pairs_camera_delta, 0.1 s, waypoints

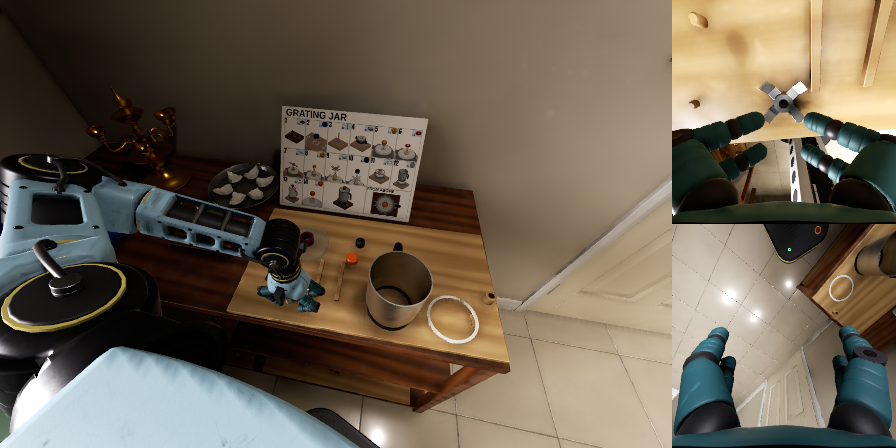R 421 79 124, 0 66 75, -48 -66 58, 112, tips 19 -66 131, 19 66 131, -19 66 131, -19 -66 131. L -97 180 621, 0 66 75, 96 22 -19, 33, tips 19 25 109, 19 -25 109, -19 -25 109, -19 25 109. Base. Head 33 49. Camera 626, 0 -66 -75

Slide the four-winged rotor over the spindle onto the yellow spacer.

R: position x=+0 y=+0 z=+0 rotation rx=-0.2 ry=-0.2 rz=+0.2 index index_x=+0 index_y=+0 index_z=+0 middle middle_x=+0 middle_y=+0 middle_z=+0 ring ring_x=+0 ring_y=+0 ring_z=+0 | L: position x=+0 y=+19 z=+26 grip=+1 thumb thumb_x=+0 thumb_y=+0 thumb_z=+0 index index_x=+0 index_y=+0 index_z=+0 middle middle_x=+0 middle_y=+0 middle_z=+0 ring ring_x=+0 ring_y=+0 ring_z=+0 | base forward=+0 left=+0 turn_left=+0.0
